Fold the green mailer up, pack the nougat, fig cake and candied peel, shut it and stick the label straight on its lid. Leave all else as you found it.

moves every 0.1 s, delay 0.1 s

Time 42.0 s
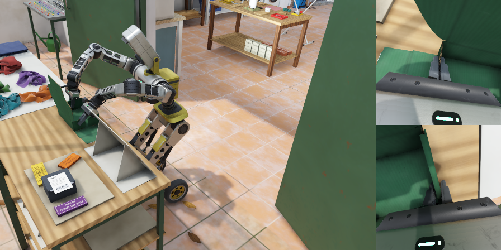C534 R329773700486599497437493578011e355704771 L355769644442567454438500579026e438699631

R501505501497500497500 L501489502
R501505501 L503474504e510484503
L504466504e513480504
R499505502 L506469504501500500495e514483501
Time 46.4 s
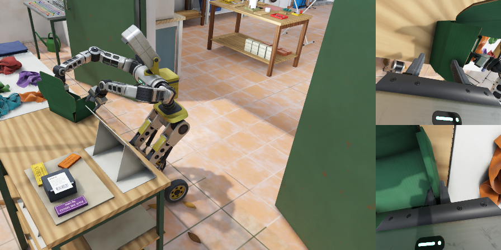C534 R307775715494599490418501557009e353712779 L365754675444579525435439545065e454699620

L484509510
L483509512500500500504
L483512512e480501512
L483515512500500500504e480502513
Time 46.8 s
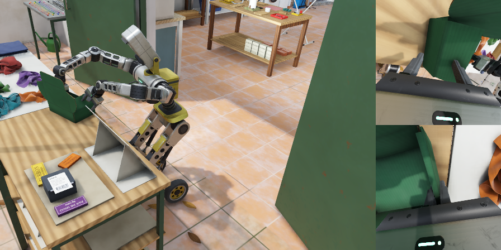C534 R307775715493599490417500556009e353712779 L358758680443578525435439545072e446700624

L482516512499500500500
L484516511498500498500
L490516507497500496500
L497515503497500495492
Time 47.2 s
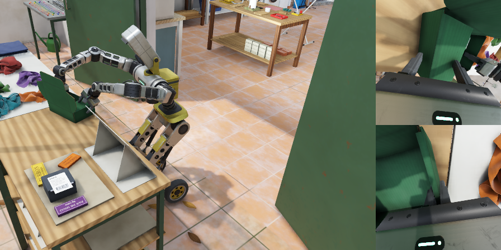C534 R307775715493599490418500557009e353713779 L352765684445581523433442546076e437702630

L500513500495500492500
L501512499493500490486
L501511499491500488500
L501510499491500487490
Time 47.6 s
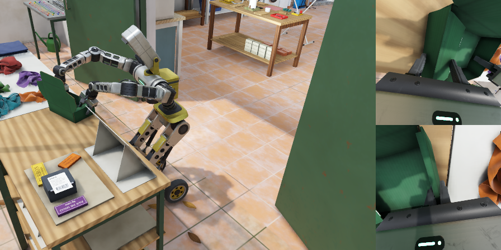C534 R307775715493599490418500557009e353713779 L352770684458589514426457551058e432702635

L503510498491500487490
L503509498491500487490
L504508497491500487487
L504506498491500488490
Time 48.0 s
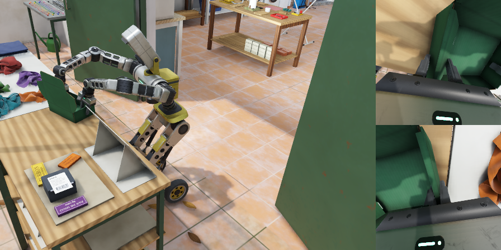C534 R307775715493599490418500557009e353713779 L354773683477597501419480556036e425703644

L504505497491500487491
L503504498492500488490
L504503498495500493490
L504504497499500499490
